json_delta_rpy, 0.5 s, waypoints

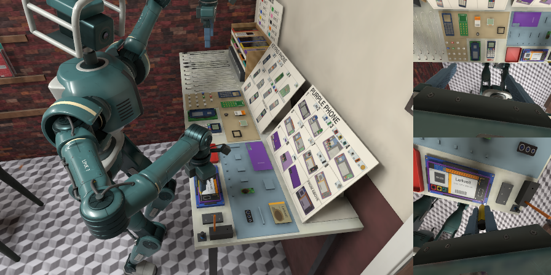R 398 -215 98, 0 0 -100, 63 -77 0, 13. L 381 263 401, 0 0 -100, 0 -100 0, 110. Base. Camera 488 -760 776, -9 75 -65, 99 11 -2

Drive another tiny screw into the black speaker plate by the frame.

{"right": {"position": {"x": 0.2, "y": 0.6, "z": -5.0}, "rotation": {"roll": -0.2, "pitch": 0.0, "yaw": 2.6}, "grip": 0.00}, "left": {"position": {"x": 0.1, "y": 0.3, "z": -0.3}}, "base": {"forward": 0.1, "left": 0.1, "turn_left": 0.0}}
